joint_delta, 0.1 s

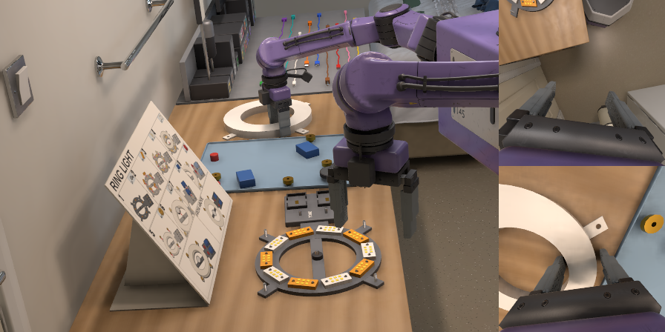R joints 117 100 51 69 -63 -92 -7, 322 -723 16, 0 0 -100, -8 100 0, 66. L joints 152 57 40 102 84 110 -139, 472 328 281, 0 0 -100, -72 69 0, 94. Torso joints 652. Base. Camera 855 1316 868, -19 -89 -41, -96 26 -12

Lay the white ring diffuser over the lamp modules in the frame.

R500499499498501501499476 B500500500
